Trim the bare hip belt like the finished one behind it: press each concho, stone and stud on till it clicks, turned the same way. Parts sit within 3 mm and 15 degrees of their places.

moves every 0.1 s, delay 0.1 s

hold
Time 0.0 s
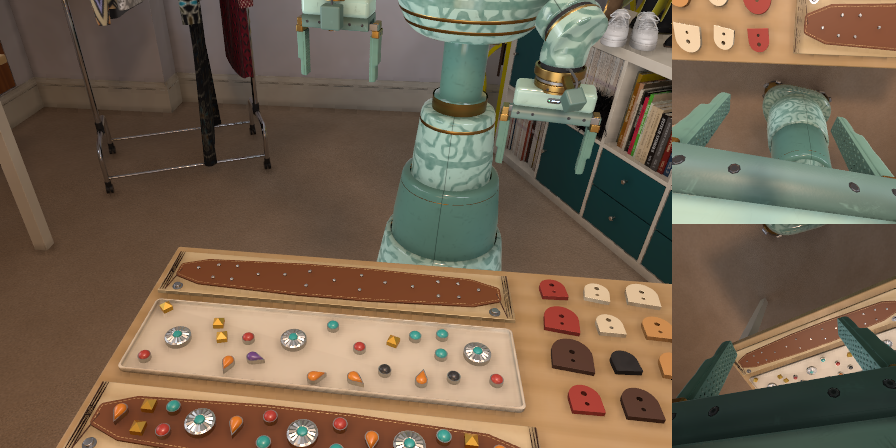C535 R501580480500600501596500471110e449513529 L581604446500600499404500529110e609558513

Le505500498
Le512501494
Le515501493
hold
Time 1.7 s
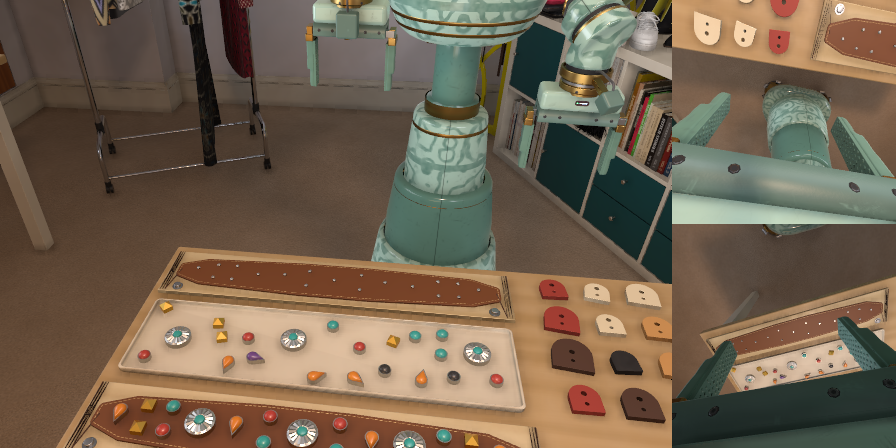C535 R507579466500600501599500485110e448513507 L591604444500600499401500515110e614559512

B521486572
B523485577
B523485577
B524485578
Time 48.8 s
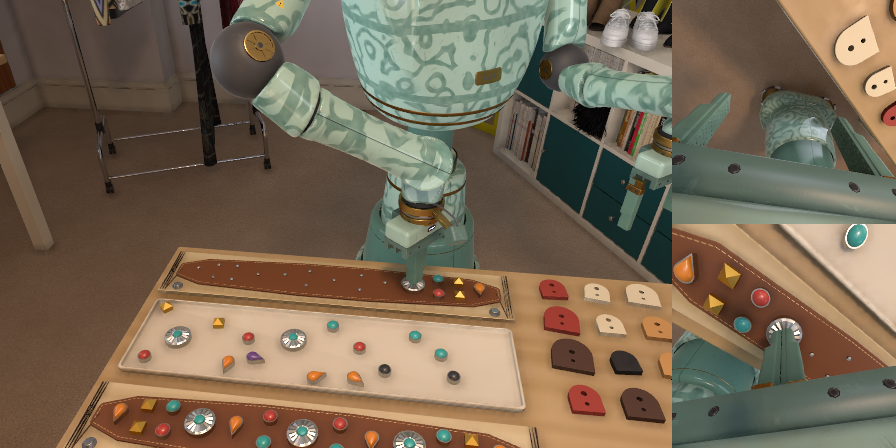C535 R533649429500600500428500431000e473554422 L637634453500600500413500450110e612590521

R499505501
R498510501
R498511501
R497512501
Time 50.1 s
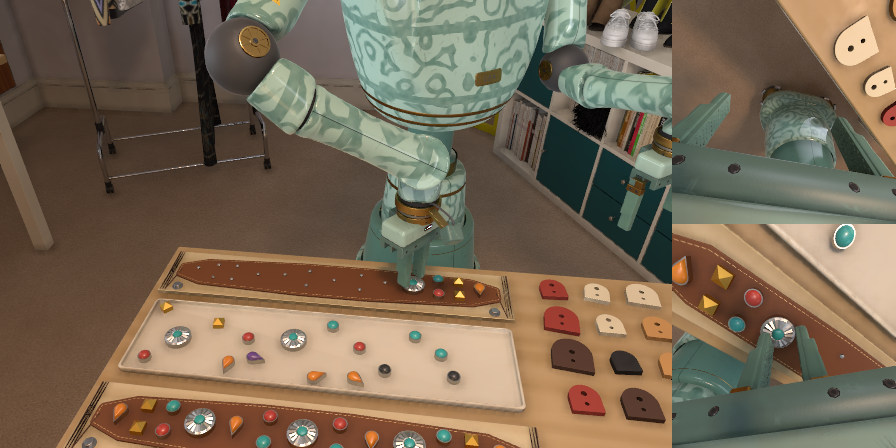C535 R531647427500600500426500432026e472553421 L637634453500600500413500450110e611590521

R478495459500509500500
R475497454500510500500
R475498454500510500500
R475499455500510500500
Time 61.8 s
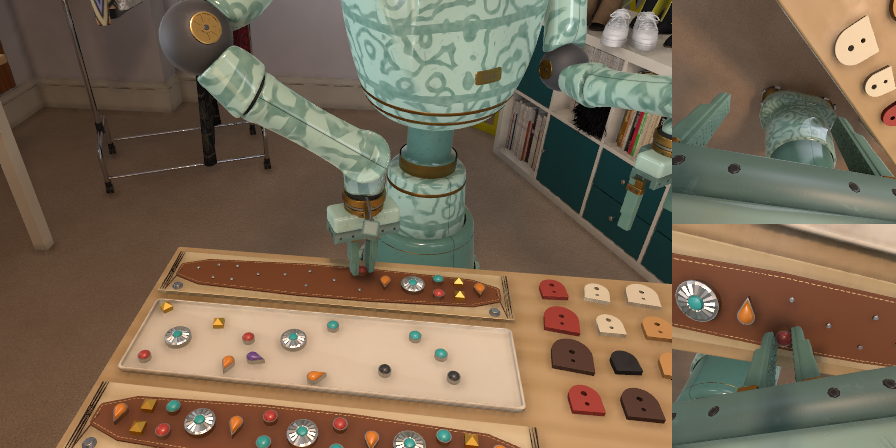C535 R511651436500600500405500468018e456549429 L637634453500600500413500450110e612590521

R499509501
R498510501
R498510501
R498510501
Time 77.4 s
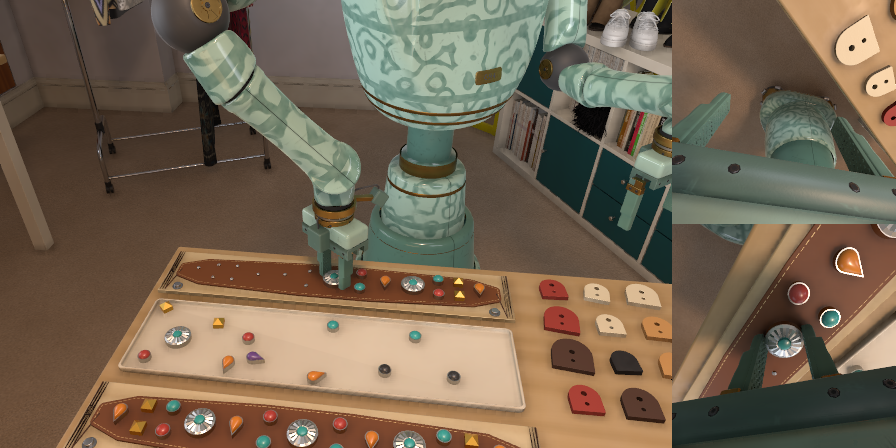C535 R500653433500600500569500427038e456541425 L637634454500600500413500450110e612590521

hold
R500498500500500500500
hold
R500498500500500500510
R500499500500500500503
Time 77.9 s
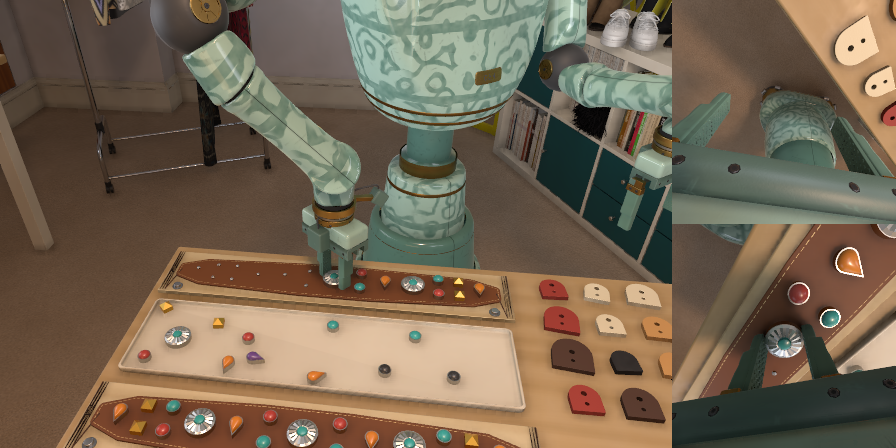C535 R500653433500600500569500427038e456541425 L637634453500600500413500450110e612590521

R500500501500500500497
hold
R500499501
R500491500
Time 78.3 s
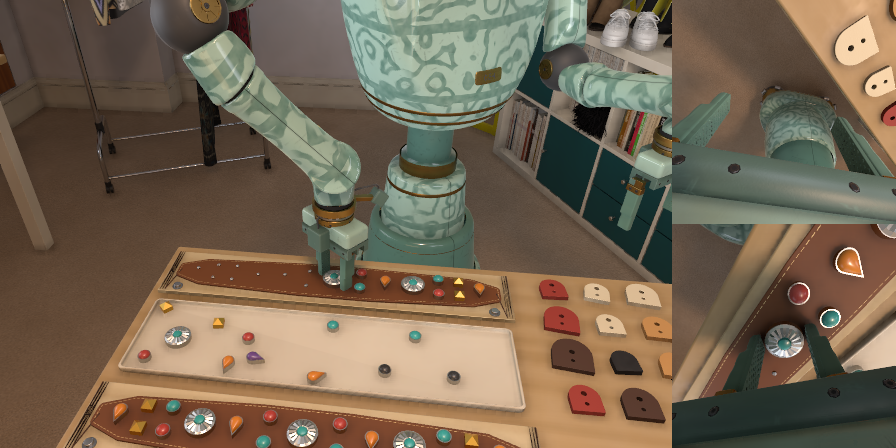C535 R500653433500600500569500427045e456541425 L637634453500600500413500450110e612590521

R499483499500499500482
R495484495500498500500
R489490489500495500500
R479494479500490500500e486488508
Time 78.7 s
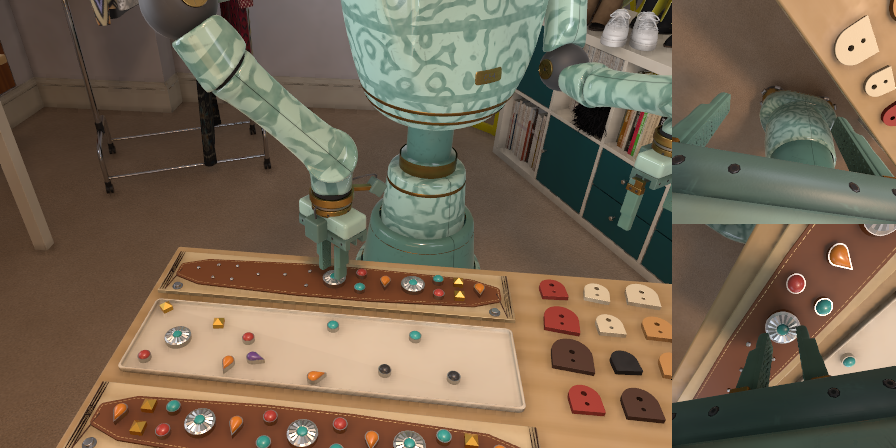C535 R498648431500600500570500429027e453537425 L637634454500600500413500450110e612590521

R471495471500487500500
R468497469500486500500
R467498468500485501500
R467500468500485501500
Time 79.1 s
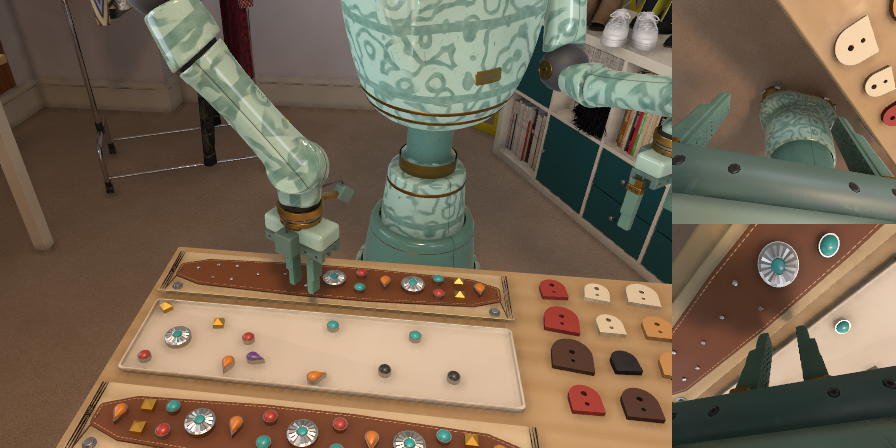C535 R486646418500600500583500444027e447531429 L637634454500600500413500450110e612590521

R468501468500485500500
R469502468500485500500
R471503471500486501500
R479506479500490501500
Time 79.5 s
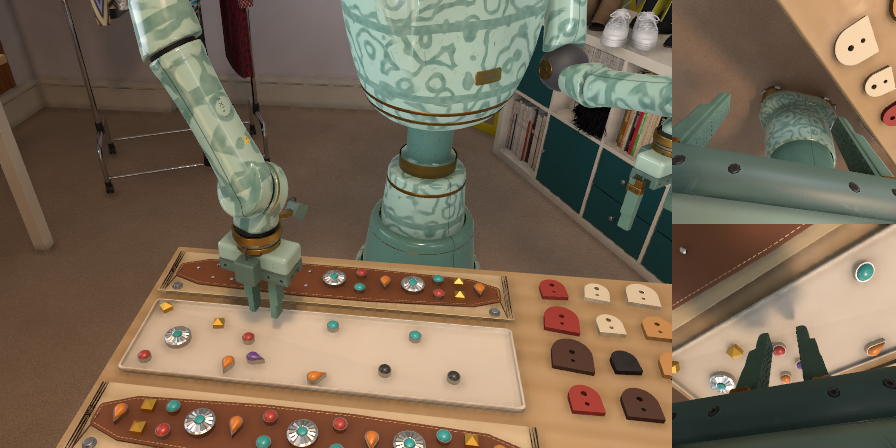C535 R472647404500600500593500464027e446529429 L637634453500600500413500450110e612590521

R487508487500493500500
R494506494
hold
hold
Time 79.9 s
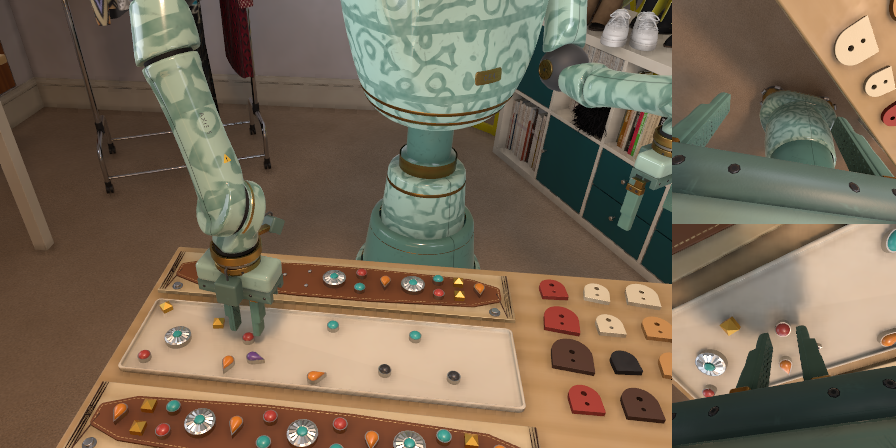C535 R467649399500600500596500472027e448531428 L637634453500600500413500450110e612590521

hold
hold
hold
R500500502
hold
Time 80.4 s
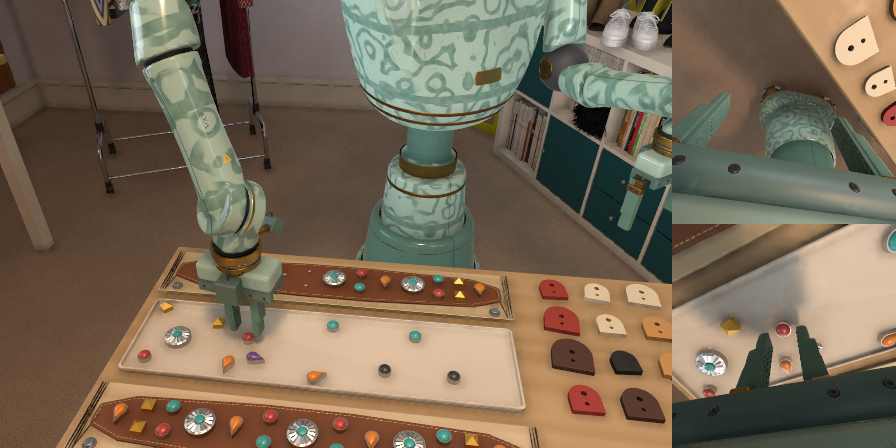C535 R468649399500600500596500472027e448531428 L637634453500600500413500450110e612590521

hold
hold
R500504500
R499508500
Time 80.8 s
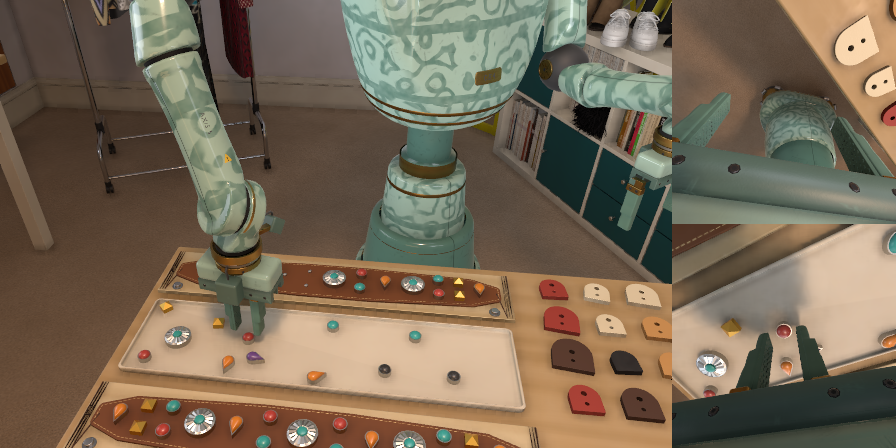C535 R467650399500600500596500472027e448531428 L637634453500600500413500450110e612590521

R500511500
R500511500
R500507500
hold
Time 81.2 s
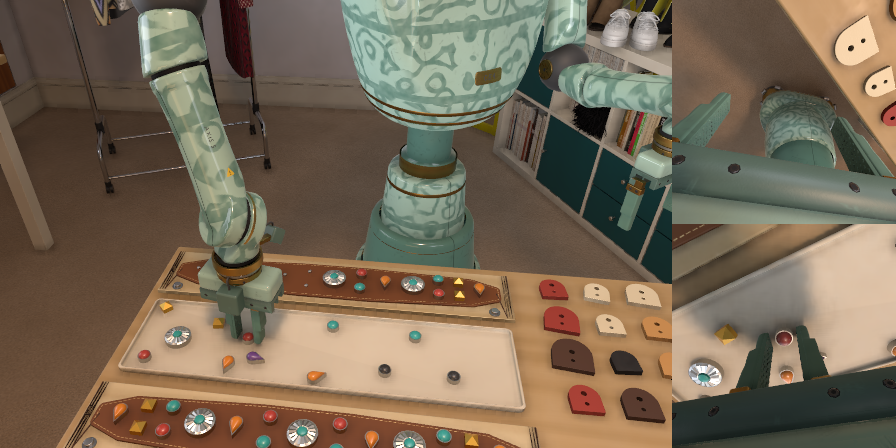C535 R467654399500600500596500472027e451534426 L637634453500600500413500450110e612590521

hold
R500499500500500500473
hold
hold
hold
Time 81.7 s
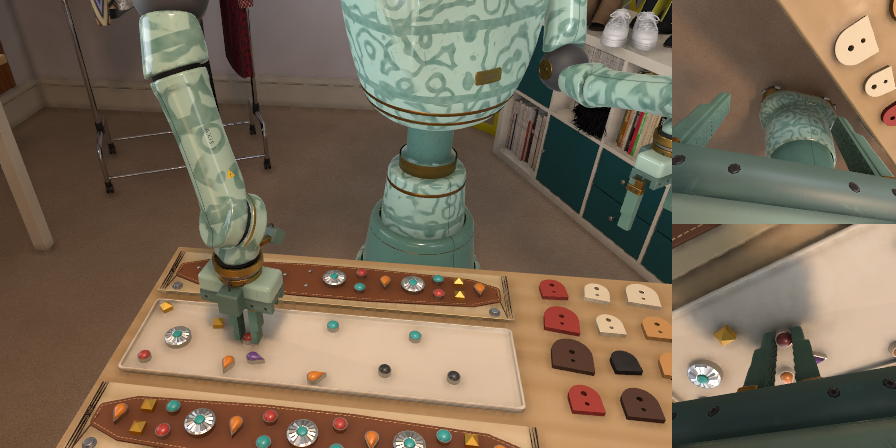C535 R467654399500600500596500472018e451534426 L637634453500600500413500450110e612590521

R500498500
R500489500
R500481501
R503481507500499500500e486489510
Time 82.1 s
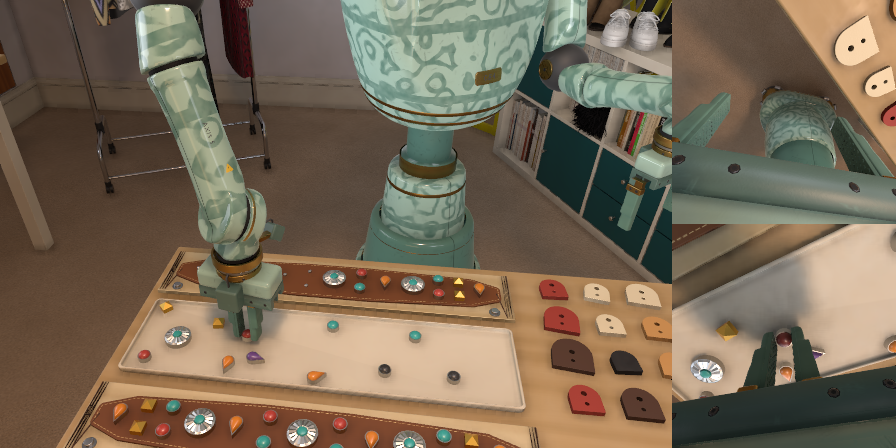C535 R467651399500600500596500472018e450533427 L637634453500600500413500450110e612590521

R508484514500498500500e485492513
R514489525500497500500
R519494534500496500500
R521496537500495500500
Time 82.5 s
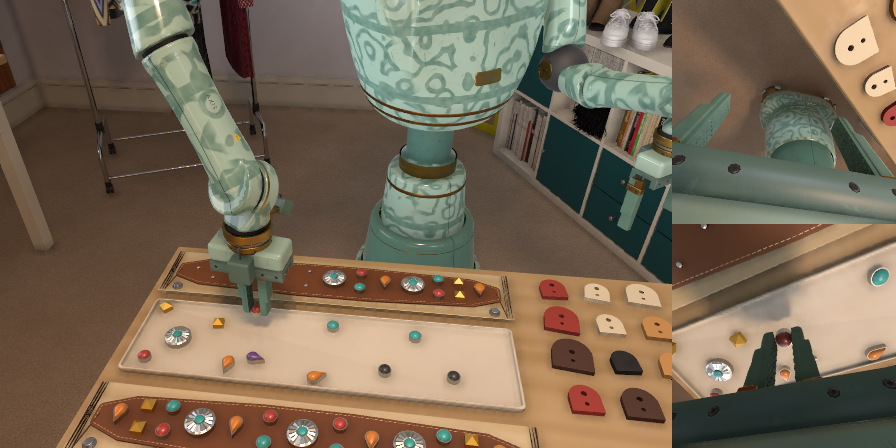C535 R472645407500600500597500475018e444529432 L637634453500600500413500450110e611590521

R522498538500495500500
R521500539500495500500
R521501538500495499500
R521501537501496499500
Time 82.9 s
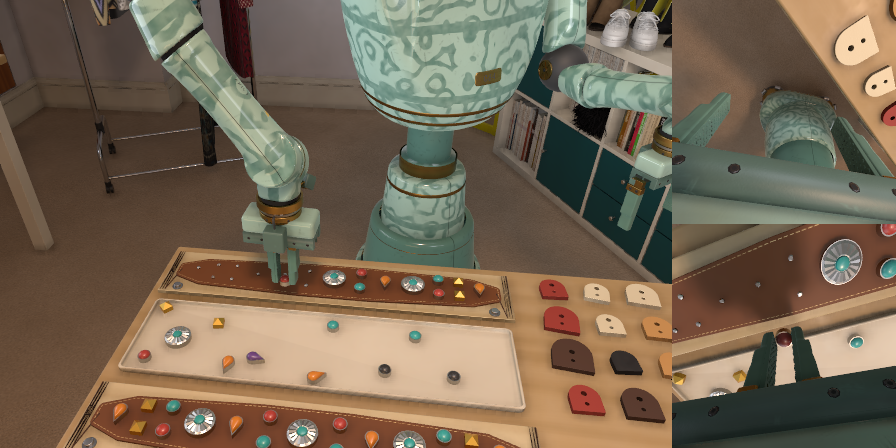C535 R481645424499600499598500483018e442529433 L637634453500600500413500450110e611590521

R520502536501496500500
R515505526500496500500
R509507516
R504508508
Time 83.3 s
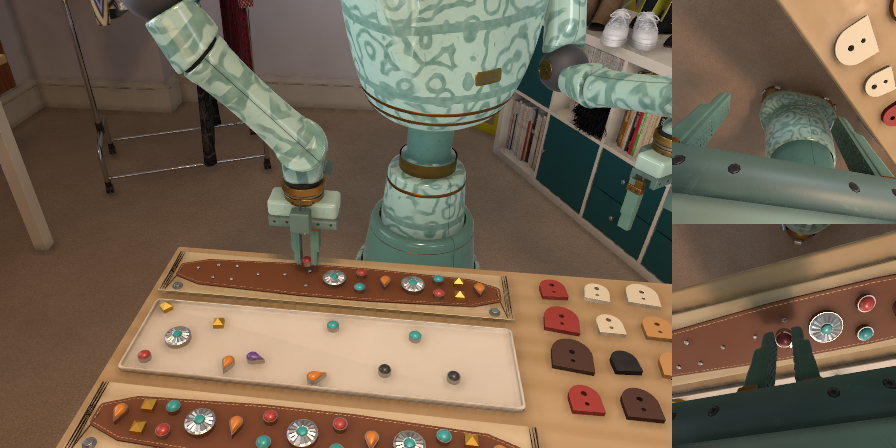C535 R488647437500600500599500488018e444533432 L637634454500600500413500450110e611590521

R501508502
R500505500
R499502500
hold
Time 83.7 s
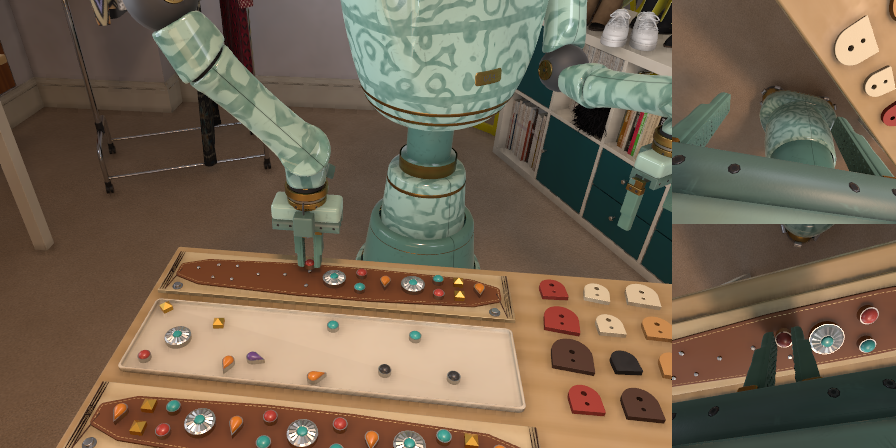C535 R489649438500600500599500488018e446536431 L637634453500600500413500450110e611590521

hold
hold
hold
R500499499
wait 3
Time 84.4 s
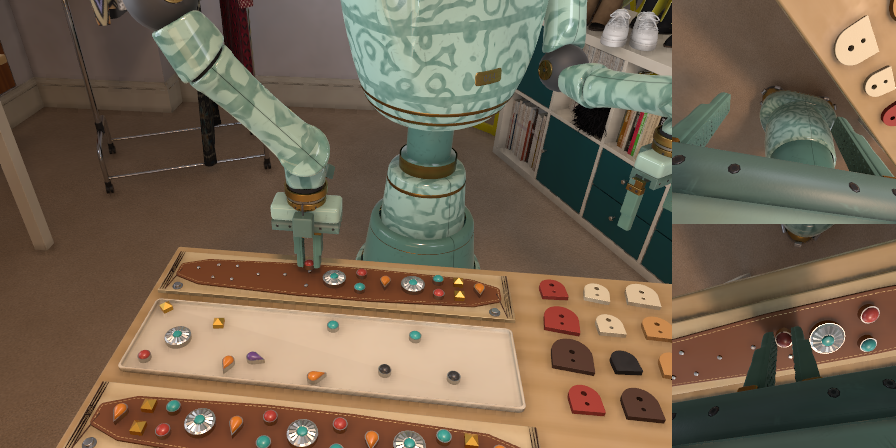C535 R488649438500600500599500488018e446536431 L637634453500600500413500450110e611590521

R500504501
R500508501
R500510501
R499510501
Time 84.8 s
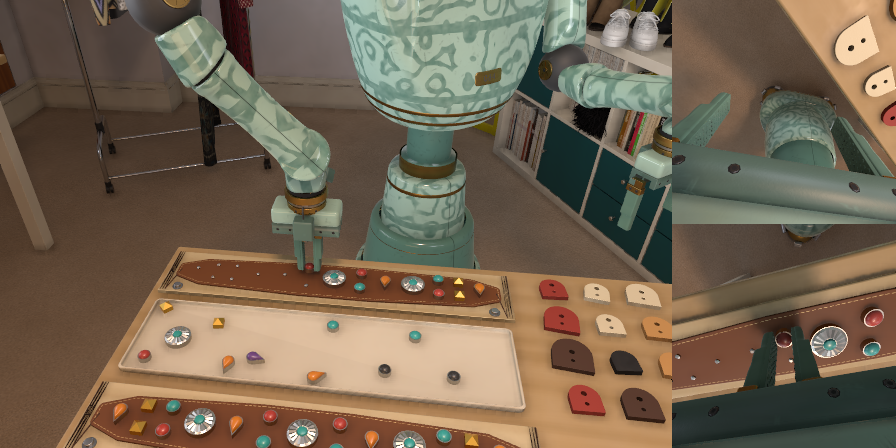C535 R488652438500600500599500488018e447537431 L637634453500600500413500450110e611590521

R499508501
R499510501
hold
hold
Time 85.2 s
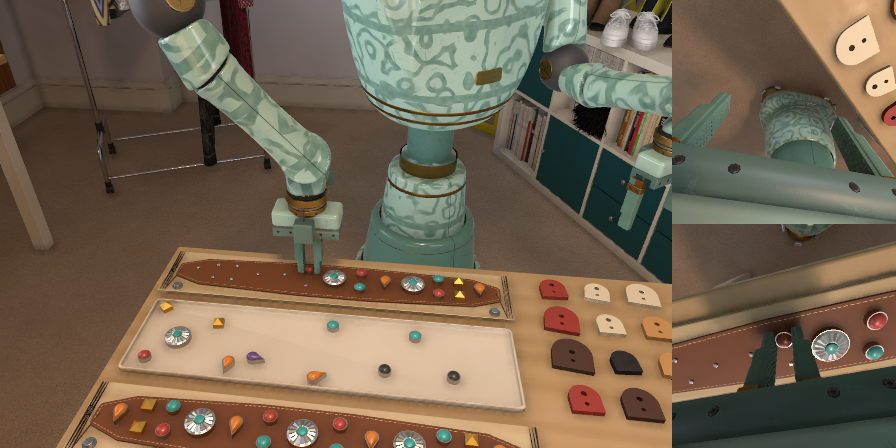C535 R488653439500600499599500488018e448538431 L637634454500600500413500450110e611590521

R499504501
R500499501
R500498501
hold
hold
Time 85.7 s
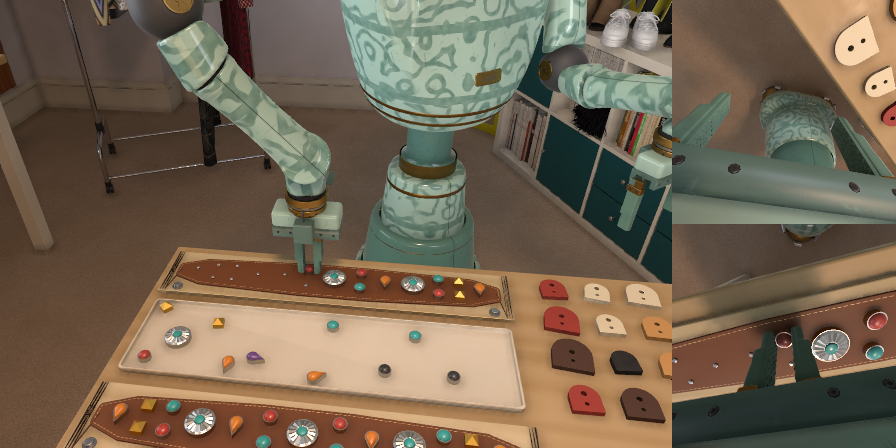C535 R488653439500600500599500488018e448538431 L637634453500600500413500450110e611590521

hold
R500499500500500500510
R500499500500500500507
R500500500
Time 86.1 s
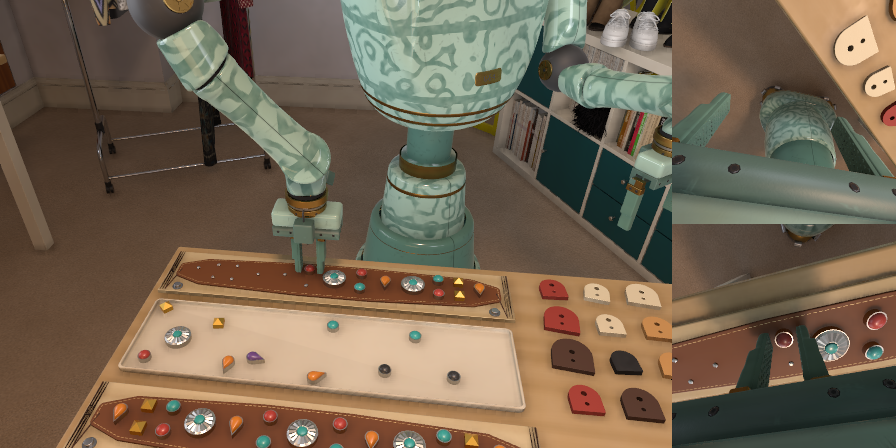C535 R488653439500600500599500488026e448538431 L637634453500600500413500450110e611590521

R500499500
R500492500
R501485499
R505486495
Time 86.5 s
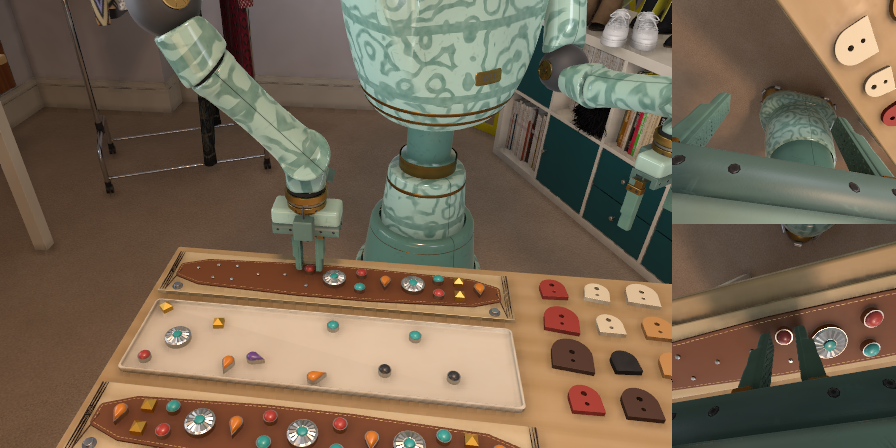C535 R488650438500600500599500488025e447537431 L637634453500600500413500450110e611590521

R512491489500500500503
R522495480
R531497473e520504482
R534497470
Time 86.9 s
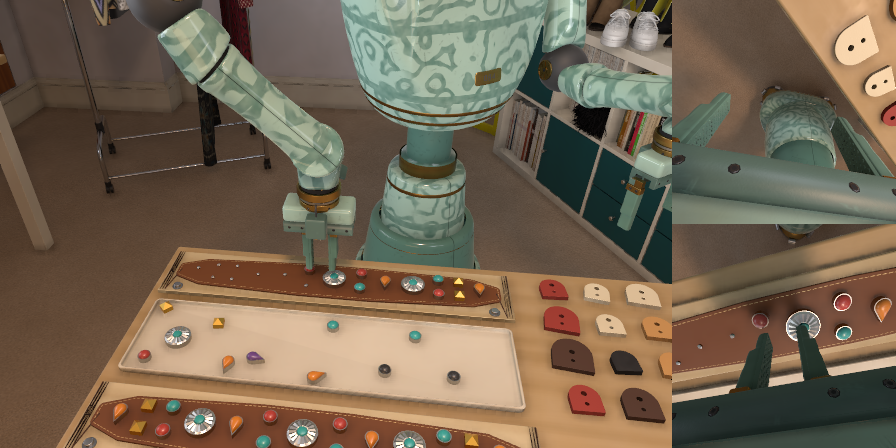C535 R496647432500600500599500488028e448536430 L637634454500600500413500450110e611590521

R534498470
R534499470
R534500470
R534501470
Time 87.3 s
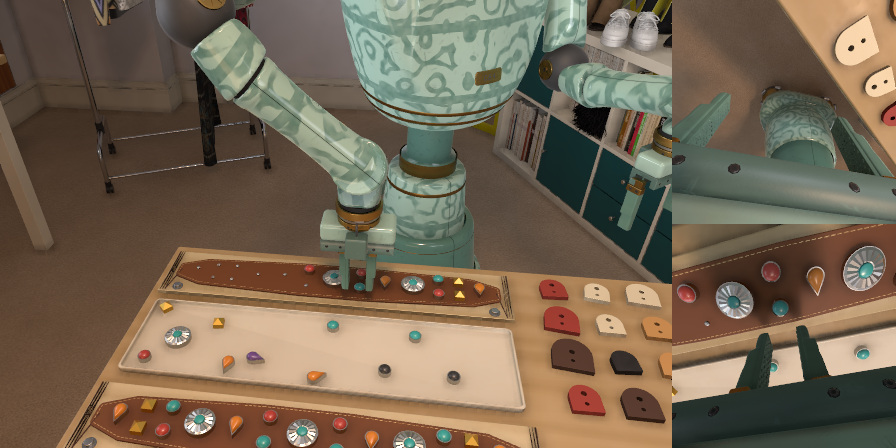C535 R511646419500600500599500488028e459539421 L637634453501600500413500450110e612590521

R534501469500500500500
R533502470
R531503473
R522505481
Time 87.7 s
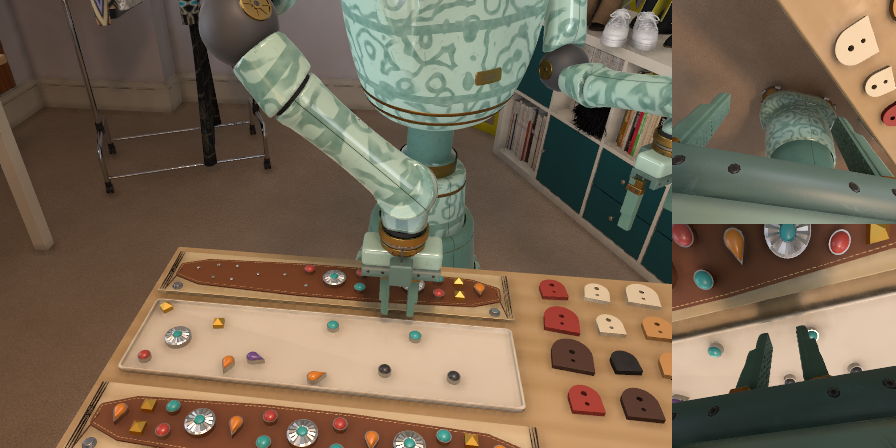C535 R526647406500600500599500489028e473542415 L637634453500600500413500450110e612590521

R514506488
R506504495
hold
R500500500
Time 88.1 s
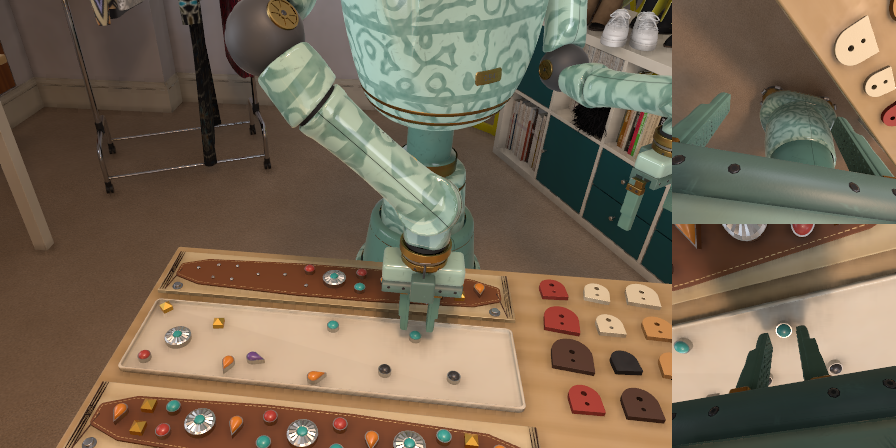C535 R531649401500600500599500489028e480544414 L637634453500600500413500450110e612590521

hold
R500501500
R499504500
R499508501
R500511501
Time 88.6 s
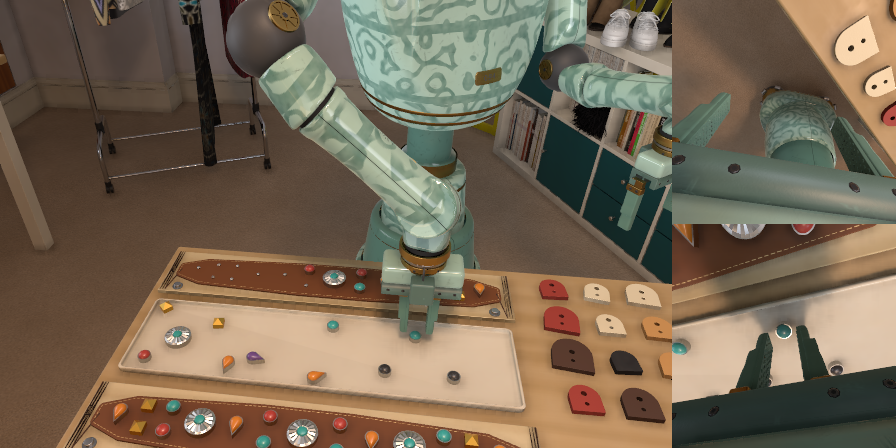C535 R531650401500600500599500489028e481545414 L637634453500600500413500450110e612590521

R500511500
R499507500
hold
hold
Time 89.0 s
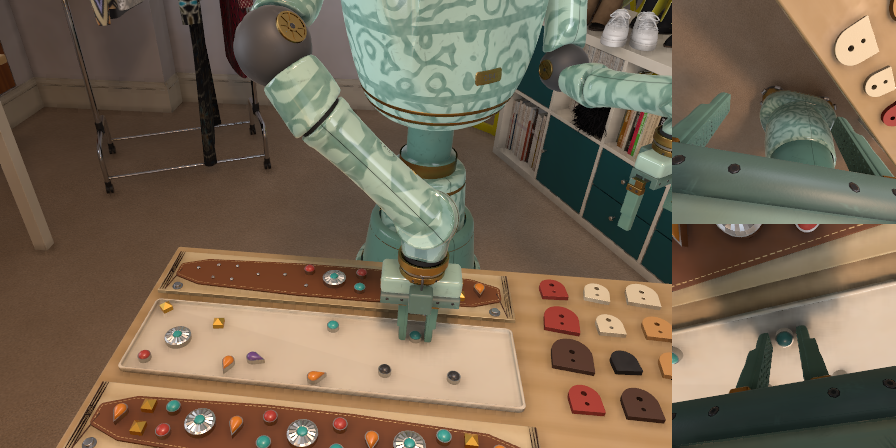C535 R531654401500600500599500489028e482548415 L637634453500600500413500450110e612590521

R500499500500500500473
hold
hold
hold
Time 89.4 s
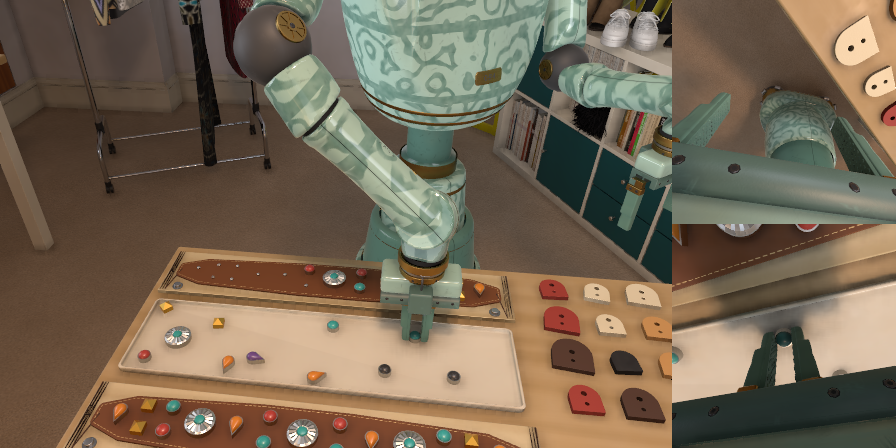C535 R531654401500600500599500489017e482548415 L637634453500600500413500450110e612590521

R500498501
R500489500
R499481501
R494481505
R485485510
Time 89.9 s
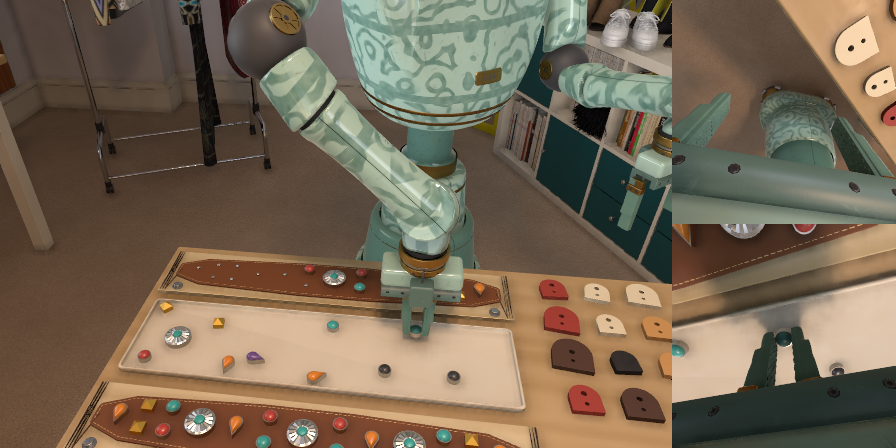C535 R531650401500600500599500489017e480545414 L637634453500600500413500450110e612590521

R472490518
R462494525
R457496528
R458498528
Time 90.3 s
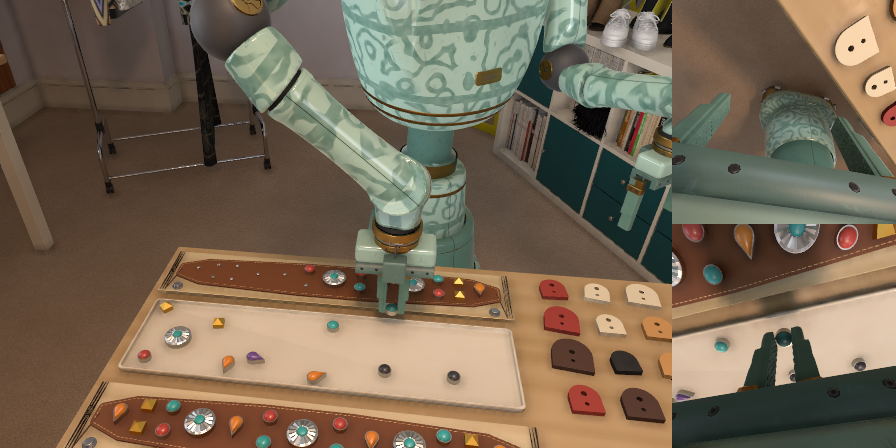C535 R520645408500600500599500489017e468540417 L637634453500600500413500450110e612590521

R458500528
R458500528
R458501528
R461503526
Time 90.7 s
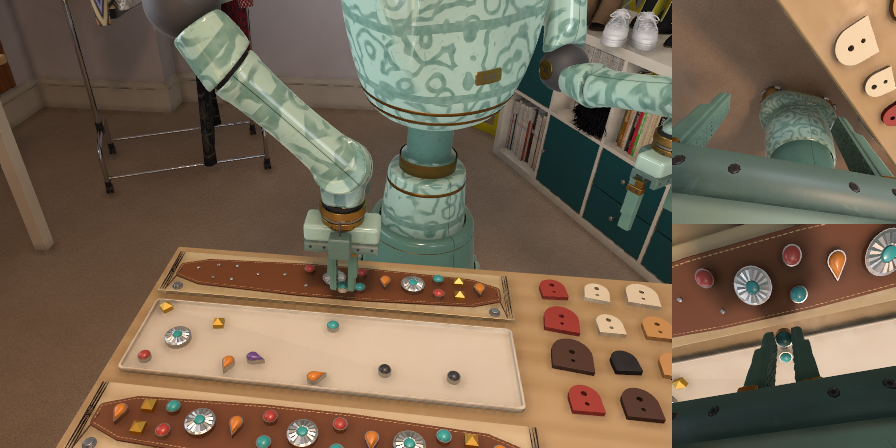C535 R503645419500600500599500489017e453536425 L637634453500600500413500450110e612590521

R472505519
R483506511
R492508505
R498509502
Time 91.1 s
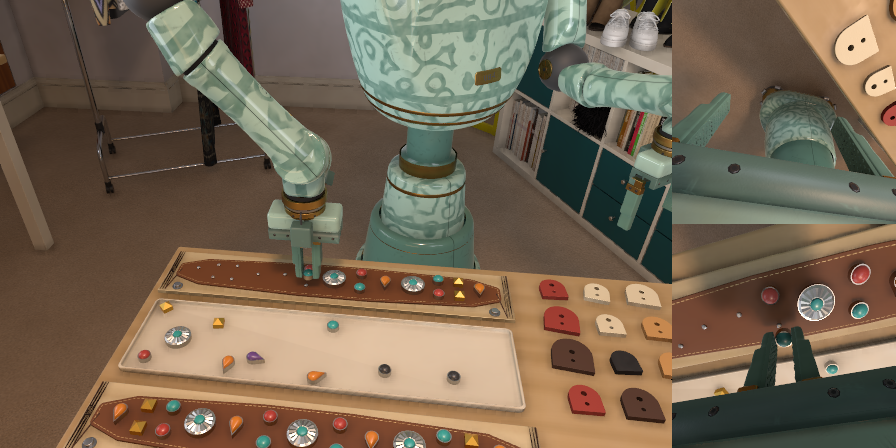C535 R488647429500600500599500488017e446533431 L637634454500600500413500450110e612590521

hold
R500501500
hold
hold
R500504500
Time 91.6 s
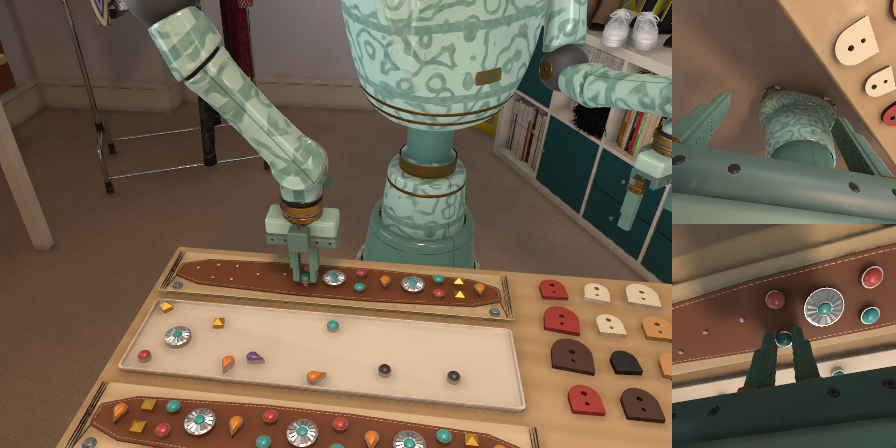C535 R487649429500600500599500488017e446535431 L637634453500600500413500450110e612590521

R500508501
R500509501e507505495
R500509501
R499508501
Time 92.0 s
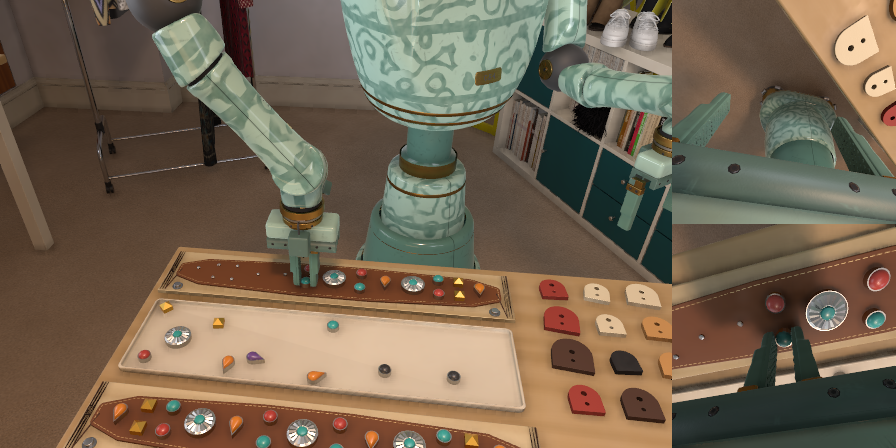C535 R487652429500600500599500488017e448536430 L637634453500600500413500450110e612590521

R499510502
hold
hold
R499505501
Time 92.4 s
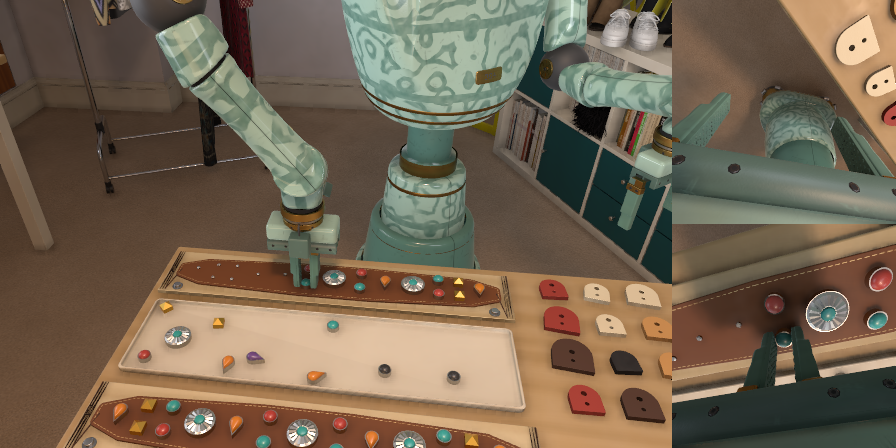C535 R487653429500600499599500488018e449537429 L637634454500600500413500450110e612590521

R500500500
R500499500
hold
hold
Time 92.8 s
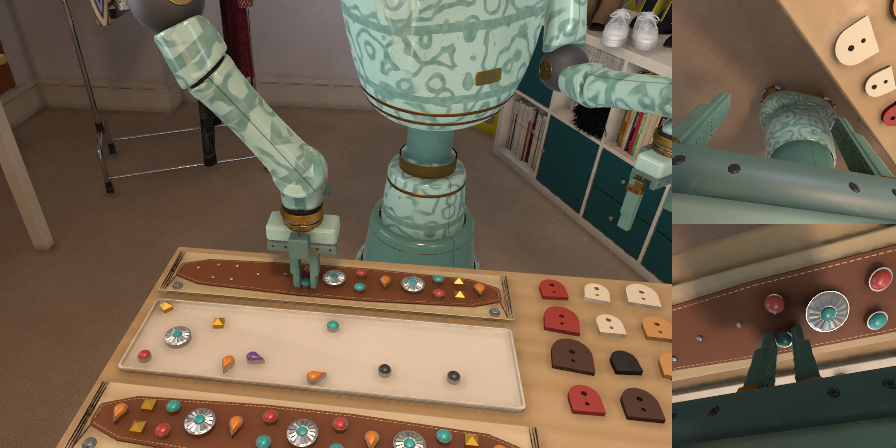C535 R487653429500600500599500488018e449536429 L637634453500600500413500450110e612590521

R500499500500499500510
hold
R500499501500500500500
R500500501
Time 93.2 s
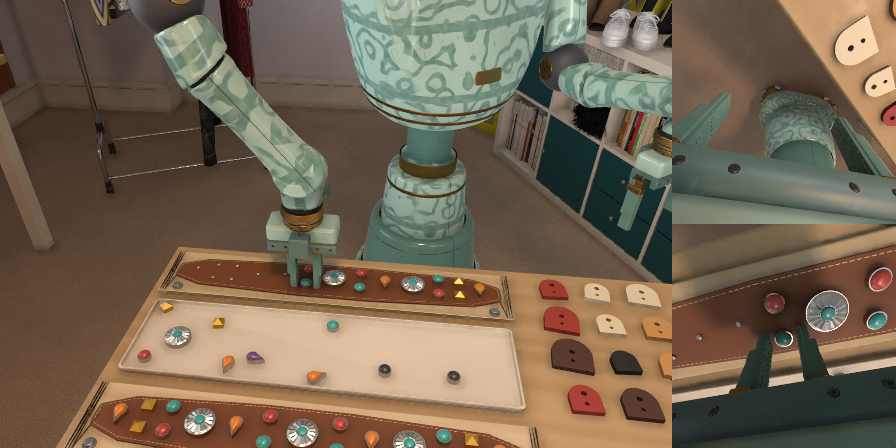C535 R487653429500600500599500489028e449536429 L637634453500600500413500450110e612590521

R500499500
R500492500
R500486499500500500509
R501487493500499500500
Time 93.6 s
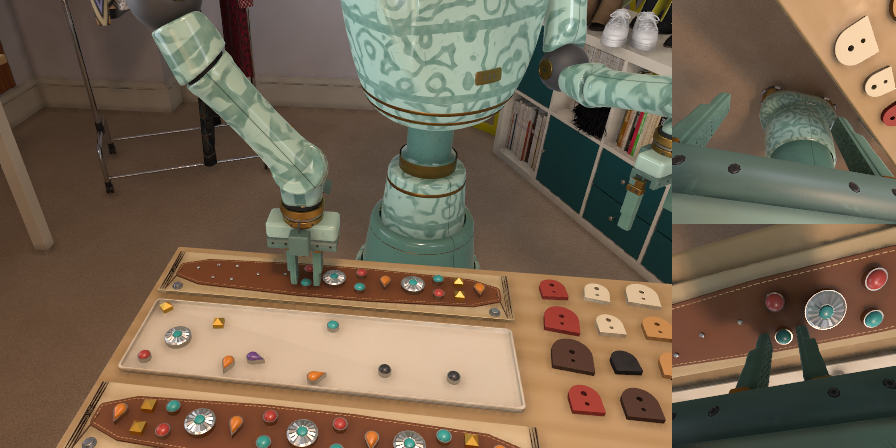C535 R488651429500600500599500489028e448535430 L637634453500600500413500450110e612590521

R503490484500497500500
R504494470500496500500
R505496459500494500500
R506498454500492500500
